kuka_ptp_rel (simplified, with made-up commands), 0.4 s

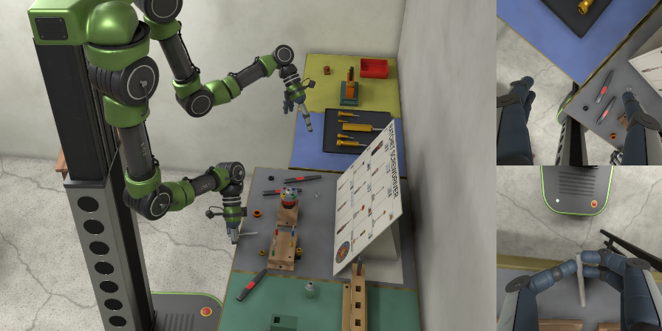R joints -52 -4 80 -26 -101 -46, 292 -10 846, -2 7 -100, -16 98 7, 3, tips 0 -10 129, 12 10 130, -12 10 131. L joints 32 8 98 43 -97 94, 511 399 1045, 14 4 -99, 50 -86 4, 126, tips 0 75 145, 12 -74 147, -12 -74 147. Torso joints 832. Base. Camera 424 -1361 2223, -4 78 -62, 100 4 -2

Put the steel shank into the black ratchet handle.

R: PTP_REL {A1 -0.05, A2 -0.29, A3 1.09, A4 -0.05, A5 -0.74, A6 -0.31}
R: GRIP(0.5)
